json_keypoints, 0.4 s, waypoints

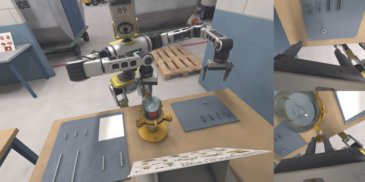R 366 -70 202, 0 0 -100, -63 -78 1, 25. L 466 347 178, 0 0 -100, -62 -79 0, 110. Base. Camera 850 -358 676, -71 33 -63, 49 87 -10
{"right": {"points": [366.1, -69.7, 322.2, 379.6, -52.8, 202.0, 351.6, -87.7, 202.3]}, "left": {"points": [466.5, 346.8, 298.3, 426.0, 295.4, 178.6, 506.2, 397.7, 178.1]}, "base": [0.0, 0.0, 0.000]}

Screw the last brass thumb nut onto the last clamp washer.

{"right": {"points": [366.1, -69.9, 317.2, 372.0, -62.4, 197.2, 359.2, -78.3, 197.3]}, "left": {"points": [466.5, 346.9, 298.4, 425.9, 295.5, 178.7, 506.2, 397.8, 178.1]}, "base": [-0.2, 0.0, 0.000]}
